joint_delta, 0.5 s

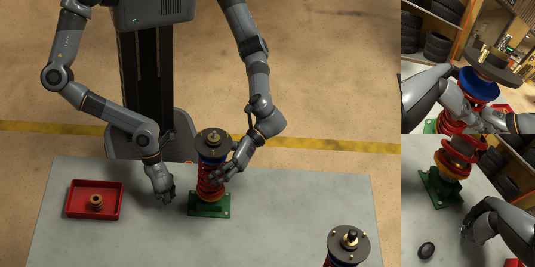R joints 34 37 -62 89 18 -52 57, 604 -93 29, -1 0 -100, 98 20 -1, 11, tips 17 33 123, 25 60 125, 6 62 124, -13 41 57. L joints 33 22 -13 80 81 -60 18, 663 42 232, -24 -85 -47, -96 28 -1, 96, tips 17 13 122, 29 -107 123, 6 -107 125, -13 -40 67. Torso joints 660. Base. Camera 1735 -347 1725, -61 20 -77, 27 96 3

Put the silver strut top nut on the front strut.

R555573544641604396461489t501520493i499490496m500489495r500501499 L499500500499500501498500t500500500i500500500m500499499r500500499 T501 B500500500
